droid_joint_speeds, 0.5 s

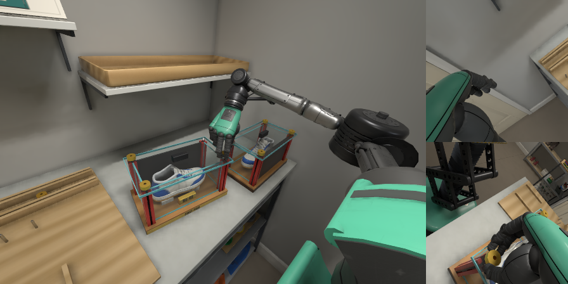R joints 101 76 -87 81 125 -105 -101, 421 -410 184, 1 -1 -100, -39 92 -2, 17, tips 15 28 124, 24 59 125, 6 60 125, -10 43 56, -22 42 51. L joints 93 74 -34 96 81 -107 15, 444 427 421, 0 1 -100, -100 0 0, 96, tips 15 12 123, 21 -106 124, 4 -106 125, -13 -107 122, -28 -104 102. Torso joints 240. Base. Head -42 26. Camera 127 -62 495, 61 -60 -52, -66 -75 9

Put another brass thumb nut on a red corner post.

[-0.01, -0.01, 0.00, -0.01, 0.00, 0.00, -0.01, 0.98, 0.000, 0.008, -0.002, 0.000, -0.001, -0.002, 0.000, 0.000, 0.000, 0.000, 0.000, 0.000, 0.000, 0.000, 0.000, 0.00, 0.00, 0.00, 0.00, 0.00, 0.00, 0.00, 0.00, 0.000, 0.000, 0.000, 0.000, 0.000, 0.000, 0.000, 0.000, 0.000, 0.000, 0.000, 0.000, 0.000, 0.000, 0.000, 0.000, 0.000, 0.000, 0.000, 0.00, 0.00]
